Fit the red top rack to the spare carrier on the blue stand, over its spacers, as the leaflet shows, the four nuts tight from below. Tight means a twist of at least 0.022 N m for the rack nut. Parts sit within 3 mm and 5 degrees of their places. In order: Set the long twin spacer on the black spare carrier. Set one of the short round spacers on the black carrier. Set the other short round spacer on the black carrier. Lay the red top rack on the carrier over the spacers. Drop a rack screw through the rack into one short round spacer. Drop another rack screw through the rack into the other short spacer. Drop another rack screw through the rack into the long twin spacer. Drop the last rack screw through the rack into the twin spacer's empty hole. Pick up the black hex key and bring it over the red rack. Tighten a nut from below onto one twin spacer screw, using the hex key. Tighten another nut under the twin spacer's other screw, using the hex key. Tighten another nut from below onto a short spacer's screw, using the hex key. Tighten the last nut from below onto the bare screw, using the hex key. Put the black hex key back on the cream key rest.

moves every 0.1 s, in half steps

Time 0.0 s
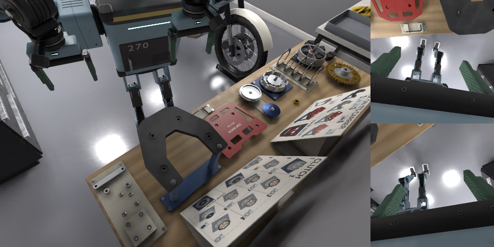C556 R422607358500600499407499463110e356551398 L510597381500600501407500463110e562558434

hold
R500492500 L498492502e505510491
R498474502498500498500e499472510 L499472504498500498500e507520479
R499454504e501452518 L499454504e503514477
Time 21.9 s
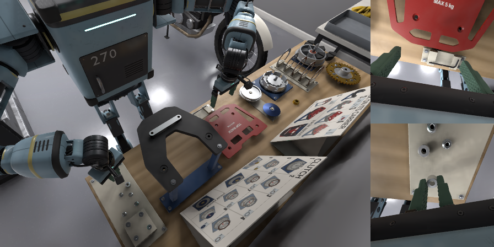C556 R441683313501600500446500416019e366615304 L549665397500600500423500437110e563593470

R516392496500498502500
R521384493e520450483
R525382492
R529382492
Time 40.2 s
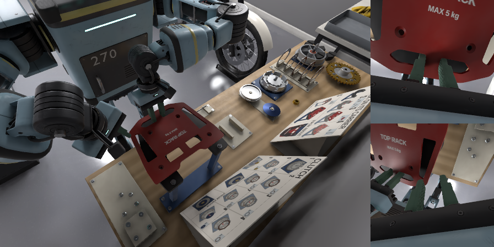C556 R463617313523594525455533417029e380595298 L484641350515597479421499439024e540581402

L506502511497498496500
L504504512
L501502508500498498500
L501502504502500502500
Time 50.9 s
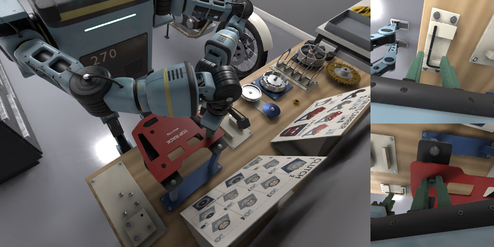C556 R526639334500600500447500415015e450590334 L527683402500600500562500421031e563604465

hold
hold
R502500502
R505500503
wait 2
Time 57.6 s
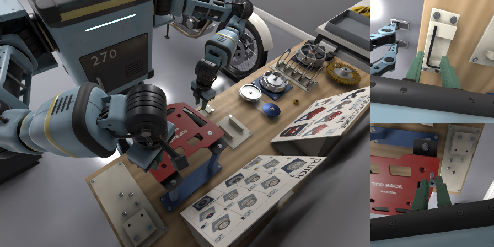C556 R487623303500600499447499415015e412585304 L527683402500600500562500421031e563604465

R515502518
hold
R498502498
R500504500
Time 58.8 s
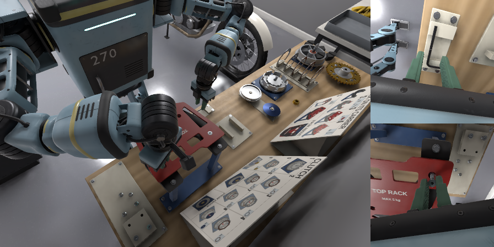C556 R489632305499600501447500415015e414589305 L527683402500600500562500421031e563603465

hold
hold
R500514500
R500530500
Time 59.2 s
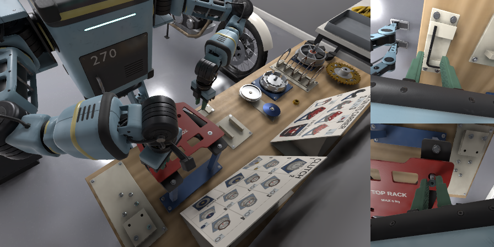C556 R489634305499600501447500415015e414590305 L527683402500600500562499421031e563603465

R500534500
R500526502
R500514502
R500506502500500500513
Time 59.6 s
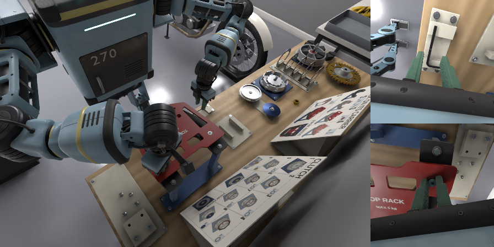C556 R489639305499600501447500415015e414593305 L527683402500600500562500421031e563603465

hold
hold
hold
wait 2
R497468494
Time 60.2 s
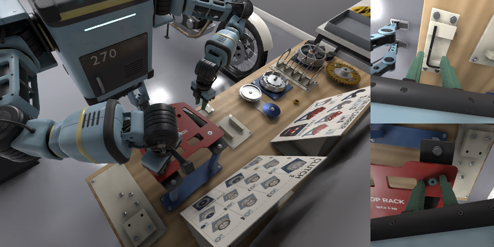C556 R489639305499600501447500415028e414593305 L527683402500600500562500421031e563603465

R490440483
R468442448
R447466415500502500500
R436474394500504500500e445482482
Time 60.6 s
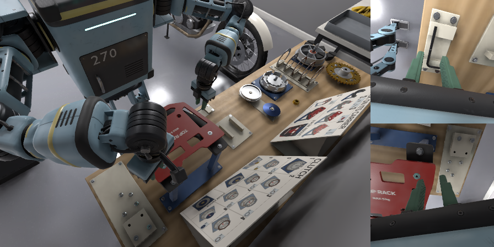C556 R483628294499600501446501416028e408588303 L527683402500600500562500421031e563603465

R434480392500504500503e449482485
R442496403e460492490
R454512420498502500500e473502496
R474544443498504500500
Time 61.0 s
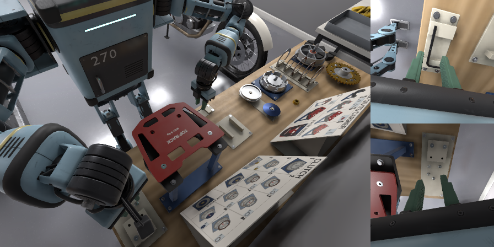C556 R469627273499600501444501417031e400586300 L527683402500600500562499422031e563604465

R493570463
R508596483500504500500
R520608497498504498500
R525618505498504498500
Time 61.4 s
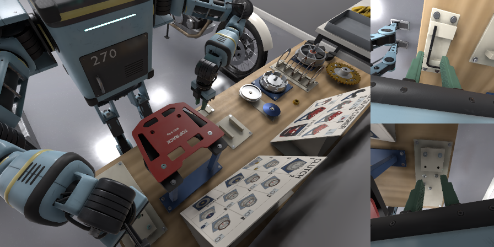C556 R470647268500600501442501418031e401596301 L527683402500600500562500421031e563604465

R527620506e528550512
R527620504500504498500e533548518
R525610505
R515568504498502500500
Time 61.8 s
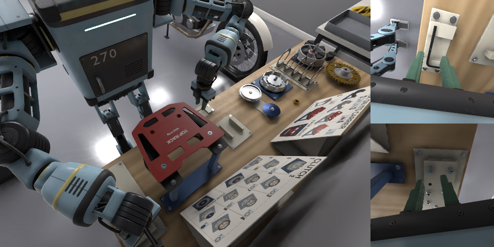C556 R476673269500600501440501420031e409607305 L527682402500600500562499422031e563603465

hold
hold
hold
R500522500
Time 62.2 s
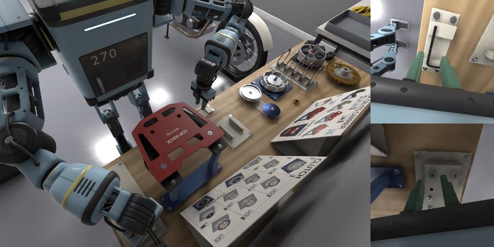C556 R476675269500600500440500420031e410609305 L527683402500600500562499421031e563603465

R500542500
R500542500
R500530500
R500516500500500498500
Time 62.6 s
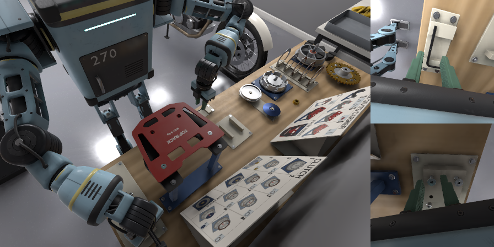C556 R476684269500600500440500420031e412613307 L527683402500600500562500421031e563603465

hold
R500500500
hold
R500500500500500500469
R500500500
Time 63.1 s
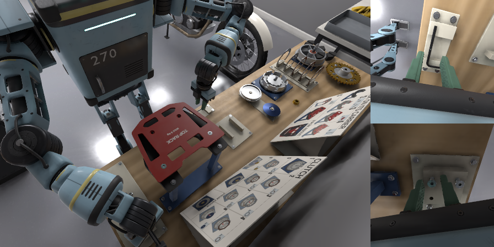C556 R476684269500600500440500420030e411613307 L527683402500600500562500421031e563603465

hold
hold
hold
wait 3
R500472500
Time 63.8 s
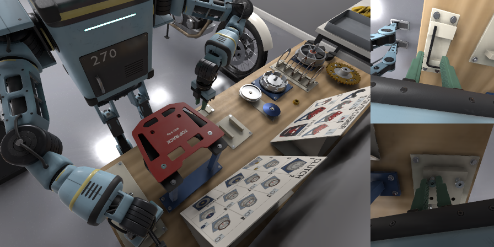C556 R476684269501600500440500420015e411613307 L527683402500600500562500421031e563603465

R500438500
R498404500
R497388507e481444480
R494378515500498502500e477438481
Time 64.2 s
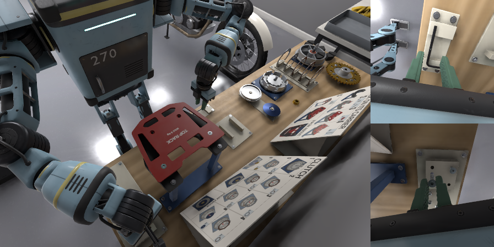C556 R476665270501600500440500420015e407604303 L527683402500600500562499421031e563603465

R492378525500496502500e475442483
R490376532e476444487
R489374534502496500500e483444492
R492382540e490448497
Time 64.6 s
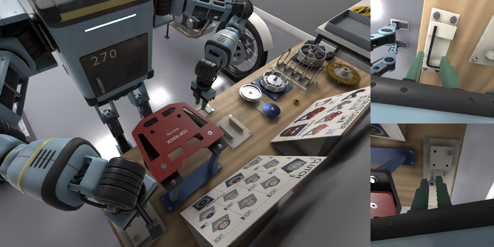C556 R474638277501600500442500419015e401592300 L527682402500600500562499422031e563603465

R496394545500496502500e498452500
R506418558500496502500e507462503
R518442572e513470504
R529468587500498500500e519468507
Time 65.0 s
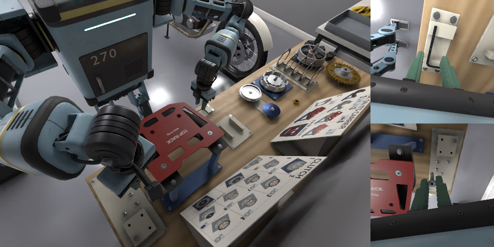C556 R476619289501600500444500417015e402583301 L527683402500600500562500421031e563603465

R535492600e527478508
R540502607502498500500e538492513
R542512611e547502516
R544510611500498500500
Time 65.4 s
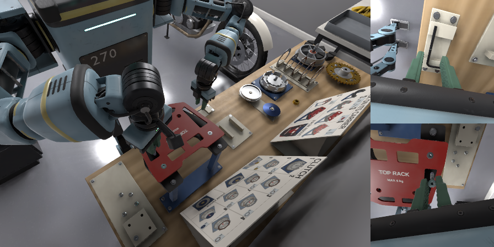C556 R484618312500600500445500417015e410580304 L527682402500600500562499421031e563603465

R542514611
R543514613502498500500
R544512613
R544512611502498500500e568498541
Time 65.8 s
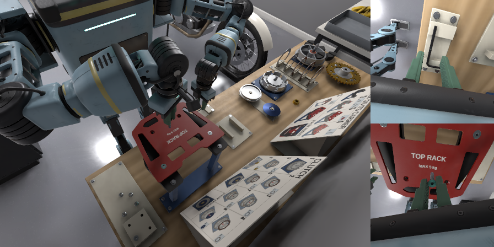C556 R494622337500600500446500416015e424581310 L527683402500600500562500421031e563603465

R539512603500498500500e563496544
R524508565e538498529
R509502519
R500500498
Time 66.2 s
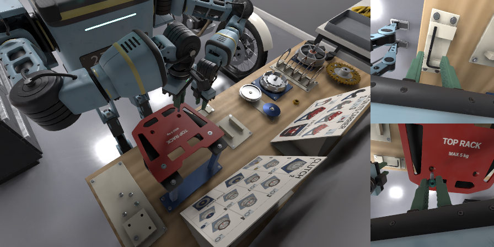C556 R500623352500600500447500415015e433580317 L527683402500600500562500421031e563603465

hold
hold
hold
R502516500
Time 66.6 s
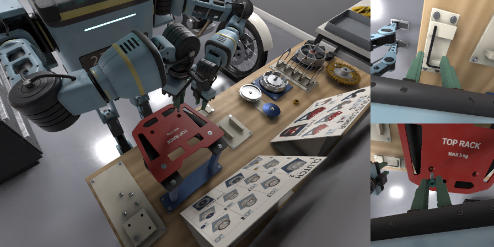C556 R500623352500600500447500415015e433580316 L527683402500600500562500421031e563603465

R502532500
R502534500
R502524500
R500520500
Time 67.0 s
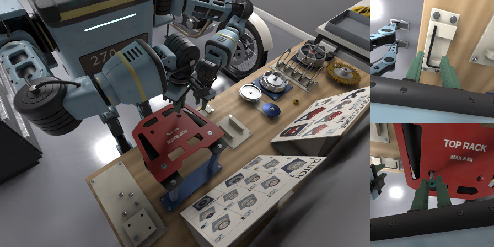C556 R501630352500600500447500415015e434584316 L527683402500600500562500421031e563603465

R498516500
hold
R500502500
hold
hold
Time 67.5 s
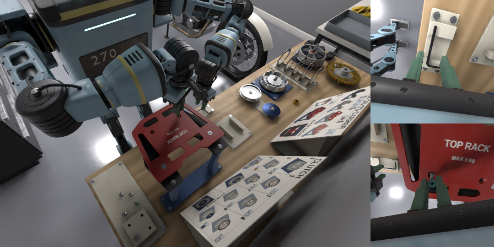C556 R500632352500600500447500415015e433585316 L527683402500600500562500421031e563603465

R502514500
R502528500
R500532500
R500526500
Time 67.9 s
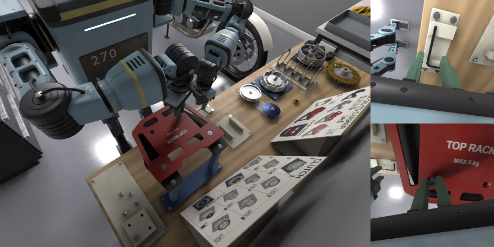C556 R501637352500600500447500415015e433588316 L527683402500600500562500421031e563603465

R500516500
R500506500500500498513
hold
hold
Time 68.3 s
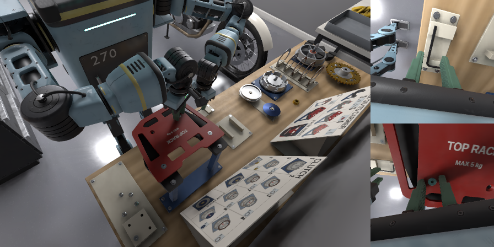C556 R501639352501600500447500415028e433589316 L527683402500600500562500421031e563603465

hold
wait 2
R497468494
R493442483
R480452444
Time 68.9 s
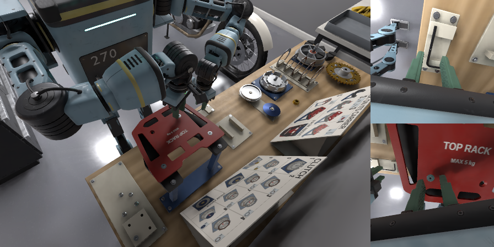C556 R500632350501600500447500415028e432586315 L527683402500600500562499421031e563603465

R464478406e442486460
R455492385500502502500e429492456
R452494380e428498462
R452494380500502500500e429502468
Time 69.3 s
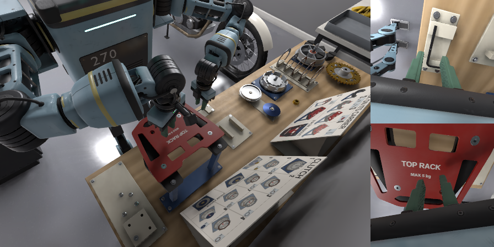C556 R491629327500600500446500416028e418584306 L527683402500600500562500421031e563604465

R452496380500502500503e434502473
R454498377e440500478
R454496377500502500500e447498483
R457506385
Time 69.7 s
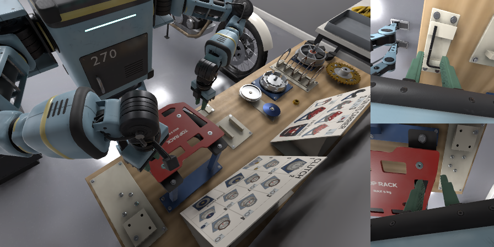C556 R480628300500600501445501417031e404585301 L527683402500600500562500421031e563604465

R461524397498502500500
R467548410498502500500
R475566423498504500500
R481588436500504500500
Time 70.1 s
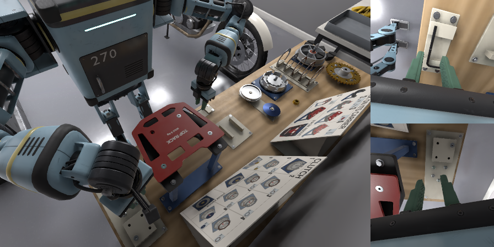C556 R472637279500600500443500418031e399590300 L527683402500600500562500421031e563604465

R486602447e498542502
R487610453498504500500e505542505
R489612453e511548508
R489612453500504498500e520552511
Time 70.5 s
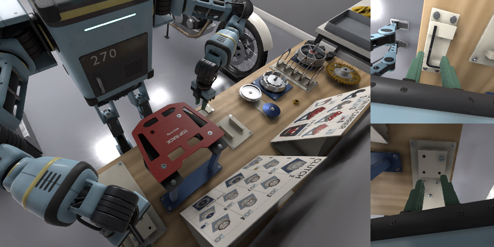C556 R469661268500600500441500419031e400600301 L527683402500600500562499421031e563603465

R488606455e524550513
R494562473
R499524494
hold
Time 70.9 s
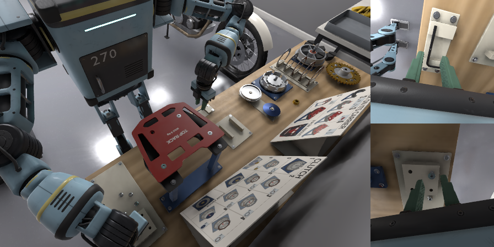C556 R467676261500600500440501420031e403606303 L527683402500600500562499421031e563603465

R500500502
hold
hold
R500520500500502500500
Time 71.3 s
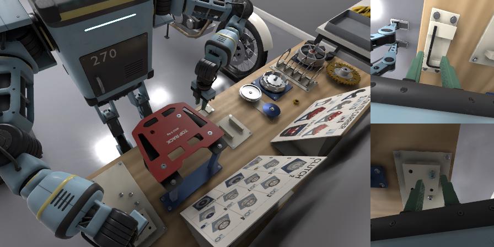C556 R467676262501600500440501420031e403606303 L527683402500600500562500421031e563603465

R500538500
R500542500
R500530500
R500516502
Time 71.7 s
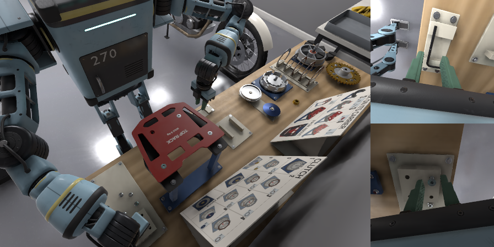C556 R467683261500600500440501420031e405611304 L527683402500600500562500421031e563604465

R500504500
hold
R500500500500500502469
hold
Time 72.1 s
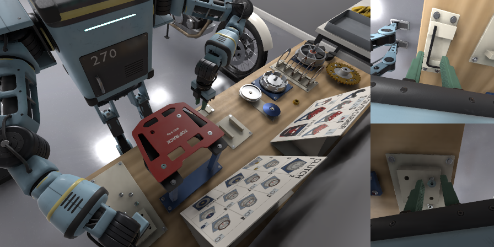C556 R467684262500600500440500420027e406611304 L527683402500600500562499421031e563603465

R500500500
hold
hold
hold
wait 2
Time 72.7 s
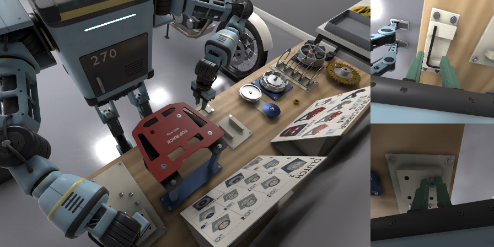C556 R467684262500600500440500420015e406611305 L527683402500600500562500421031e563603465

R500472500
R500438500
R503404504
R504388512e477442483
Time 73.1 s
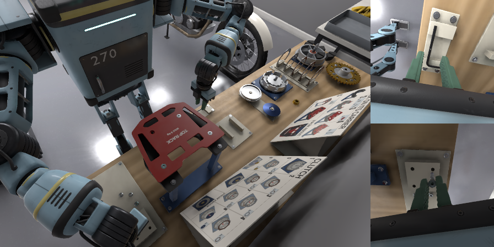C556 R467668262500600500440500420015e403605302 L527683402500600500562500421031e563603465

R508380527500498500500e478438485
R512380545500496500500e482444490
R516380554500496500500e489446495
R516382558500496502500e498446498
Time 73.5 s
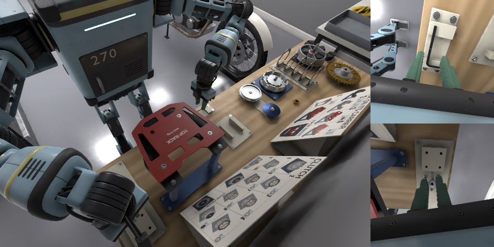C556 R470642272500600499442500419015e398592300 L527683402500600500562499421031e563603466

R515394564502496502500e504452499
R516406572502496502500e505458503
R516428583500496500500e505468503
R516452597500496500500e507478503
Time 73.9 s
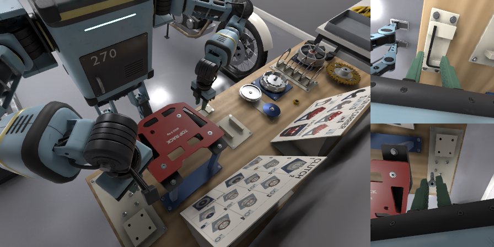C556 R473623289500600499444499417015e399583300 L527683402500600500562499421031e563603465

R514478609
R513492617502498500500
R513504621502496500500
R514508623
